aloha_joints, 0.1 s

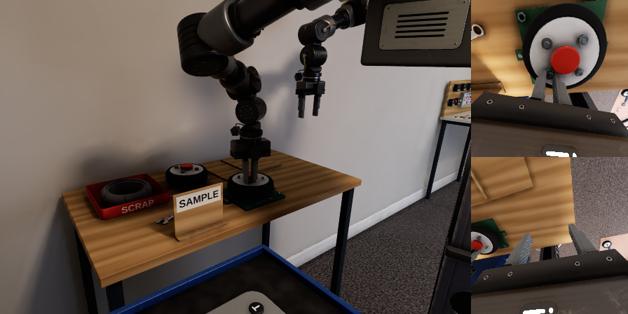R joints 95 44 -116 118 -68 -7 -3, 440 -300 1066, 0 0 -100, -26 -96 0, 70. L joints 68 9 -106 86 -69 -20 133, 444 72 914, 0 0 -100, -55 -83 0, 14. Torso joints 947. Base. Camera -46 770 1255, 59 -75 -30, -79 -62 1
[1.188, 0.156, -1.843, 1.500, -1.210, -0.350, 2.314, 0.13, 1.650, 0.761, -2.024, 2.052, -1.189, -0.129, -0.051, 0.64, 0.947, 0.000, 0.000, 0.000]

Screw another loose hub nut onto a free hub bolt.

[1.215, 0.148, -1.891, 1.504, -1.175, -0.323, 2.086, 0.09, 1.651, 0.761, -2.024, 2.052, -1.189, -0.128, -0.052, 0.64, 0.946, 0.000, 0.000, 0.000]
